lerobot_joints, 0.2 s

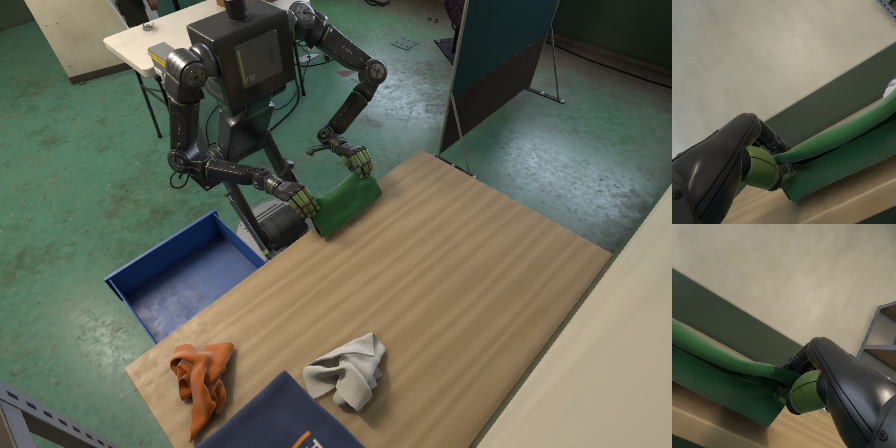R joints -9 20 -27 106 -87 -24 105, 483 -135 884, 82 15 -56, 57 -1 82, 3, tips 14 35 124, 20 54 126, 1 53 126, -13 47 122, -28 49 109. L joints 48 34 -107 104 -55 -83 121, 480 83 882, 81 -14 -57, -57 0 -82, 4, tips 15 -32 125, 22 -51 126, 5 -52 126, -12 -48 121, -28 -49 110. Torso joints 475. Base. Camera 1215 -667 1849, -50 42 -76, 68 73 -5
{"right_j1.pos": -8.9, "right_j2.pos": 20.5, "right_j3.pos": -27.1, "right_j4.pos": 106.1, "right_j5.pos": -86.7, "right_j6.pos": -24.5, "right_j7.pos": 105.2, "right_grip.pos": 3, "right_thumb_x.pos": 13.6, "right_thumb_y.pos": 35.0, "right_thumb_z.pos": 124.3, "right_index_x.pos": 19.9, "right_index_y.pos": 54.0, "right_index_z.pos": 126.2, "right_middle_x.pos": 0.9, "right_middle_y.pos": 52.7, "right_middle_z.pos": 126.3, "right_ring_x.pos": -12.9, "right_ring_y.pos": 47.5, "right_ring_z.pos": 121.8, "right_little_x.pos": -27.9, "right_little_y.pos": 48.7, "right_little_z.pos": 109.2, "left_j1.pos": 47.9, "left_j2.pos": 34.3, "left_j3.pos": -107.4, "left_j4.pos": 104.4, "left_j5.pos": -54.8, "left_j6.pos": -83.0, "left_j7.pos": 120.5, "left_grip.pos": 5, "left_thumb_x.pos": 15.4, "left_thumb_y.pos": -32.4, "left_thumb_z.pos": 125.1, "left_index_x.pos": 22.0, "left_index_y.pos": -51.1, "left_index_z.pos": 125.9, "left_middle_x.pos": 4.9, "left_middle_y.pos": -52.3, "left_middle_z.pos": 125.6, "left_ring_x.pos": -11.7, "left_ring_y.pos": -47.5, "left_ring_z.pos": 121.1, "left_little_x.pos": -27.6, "left_little_y.pos": -49.2, "left_little_z.pos": 109.6, "t1.pos": 474.9, "forward.pos": 0.0, "left.pos": 0.0, "turn_left.pos": 0.0}

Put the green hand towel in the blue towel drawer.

{"right_j1.pos": -7.0, "right_j2.pos": 21.8, "right_j3.pos": -27.1, "right_j4.pos": 111.3, "right_j5.pos": -62.4, "right_j6.pos": -26.2, "right_j7.pos": 83.2, "right_grip.pos": 0, "right_thumb_x.pos": 19.6, "right_thumb_y.pos": 71.1, "right_thumb_z.pos": 107.3, "right_index_x.pos": 19.5, "right_index_y.pos": 32.1, "right_index_z.pos": 116.2, "right_middle_x.pos": 4.5, "right_middle_y.pos": 40.3, "right_middle_z.pos": 119.7, "right_ring_x.pos": -12.7, "right_ring_y.pos": 46.9, "right_ring_z.pos": 121.6, "right_little_x.pos": -27.9, "right_little_y.pos": 48.7, "right_little_z.pos": 109.2, "left_j1.pos": 50.3, "left_j2.pos": 36.3, "left_j3.pos": -105.2, "left_j4.pos": 109.6, "left_j5.pos": -48.1, "left_j6.pos": -80.7, "left_j7.pos": 116.3, "left_grip.pos": 0, "left_thumb_x.pos": 19.4, "left_thumb_y.pos": -71.5, "left_thumb_z.pos": 107.0, "left_index_x.pos": 18.5, "left_index_y.pos": -29.9, "left_index_z.pos": 116.4, "left_middle_x.pos": 5.0, "left_middle_y.pos": -41.6, "left_middle_z.pos": 119.8, "left_ring_x.pos": -11.4, "left_ring_y.pos": -45.4, "left_ring_z.pos": 120.0, "left_little_x.pos": -28.0, "left_little_y.pos": -50.0, "left_little_z.pos": 109.6, "t1.pos": 474.9, "forward.pos": -0.1, "left.pos": 0.0, "turn_left.pos": 0.0}
